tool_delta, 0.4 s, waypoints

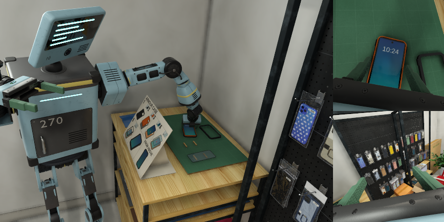R -318 317 665, 97 7 -25, -25 3 -97, 110. L 202 847 1461, -3 84 54, 100 0 6, 81. Base. Camera 884, 3 45 89, 100 -6 0

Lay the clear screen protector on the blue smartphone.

R500500500500501499500 L502500495501499500508 B500500499
